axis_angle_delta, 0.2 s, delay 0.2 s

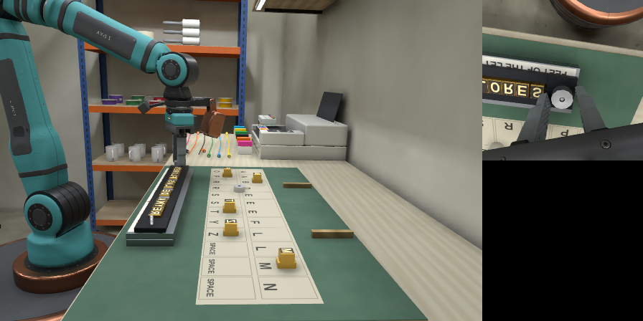R 446 -15 60, 0 -1 -100, -59 81 0, 34. Camera 777 -855 263, -19 96 -22, 98 20 3

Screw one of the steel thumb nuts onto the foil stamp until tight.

position: 0.0 0.0 0.0; rotation: 0.00 0.00 1.00 60.2
